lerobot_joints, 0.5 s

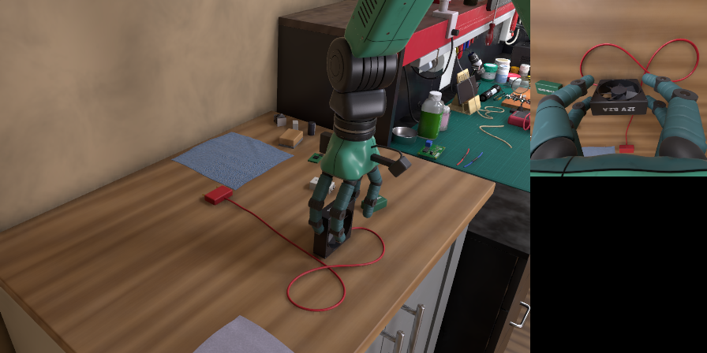R joints 33 42 105 0 34 -122, 468 -261 65, 0 0 -100, 0 100 0, 67, tips 18 -42 146, 18 41 147, -18 45 146, -18 -45 146. Torso joints 887. Camera 167 296 499, 56 -66 -50, -76 -65 1
{"j1.pos": 32.6, "j2.pos": 41.5, "j3.pos": 104.6, "j4.pos": -0.2, "j5.pos": 33.9, "j6.pos": -122.5, "grip.pos": 53, "thumb_x.pos": 18.4, "thumb_y.pos": -41.8, "thumb_z.pos": 146.4, "index_x.pos": 18.4, "index_y.pos": 41.5, "index_z.pos": 146.9, "middle_x.pos": -18.4, "middle_y.pos": 45.1, "middle_z.pos": 146.5, "ring_x.pos": -18.4, "ring_y.pos": -45.0, "ring_z.pos": 146.5, "t1.pos": 887.2}

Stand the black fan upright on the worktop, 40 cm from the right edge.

{"j1.pos": 32.6, "j2.pos": 41.4, "j3.pos": 104.6, "j4.pos": -0.2, "j5.pos": 34.1, "j6.pos": -122.4, "grip.pos": 100, "thumb_x.pos": 18.4, "thumb_y.pos": -73.3, "thumb_z.pos": 146.7, "index_x.pos": 18.4, "index_y.pos": 73.4, "index_z.pos": 146.1, "middle_x.pos": -18.4, "middle_y.pos": 50.2, "middle_z.pos": 152.6, "ring_x.pos": -18.4, "ring_y.pos": -50.2, "ring_z.pos": 152.6, "t1.pos": 887.2}
